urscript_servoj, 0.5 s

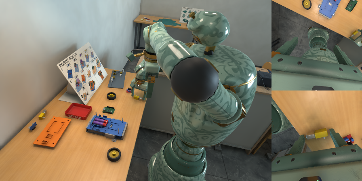R joints 63 63 -80 132 -149 102 151, 341 -251 27, 0 -1 -100, 92 -40 1, 77. L joints 142 33 -98 121 162 -104 117, 333 102 350, 0 0 -100, 0 -100 0, 110. Torso joints 294. Base. Camera 413 679 728, -4 -82 -57, -100 -1 9
servoj([1.0996, 1.0999, -1.4041, 2.3081, -2.6029, 1.7730, 2.6405]) # right
rq_move(77) # right
servoj([2.4803, 0.5758, -1.7090, 2.1170, 2.8223, -1.8154, 2.0420]) # left
rq_move(0) # left
set_torso([0.294])
set_base([0.000, 0.000, 0.0000])

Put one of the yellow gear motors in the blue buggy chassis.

servoj([1.1079, 1.1014, -1.3997, 2.3138, -2.5961, 1.7840, 2.6372]) # right
rq_move(131) # right
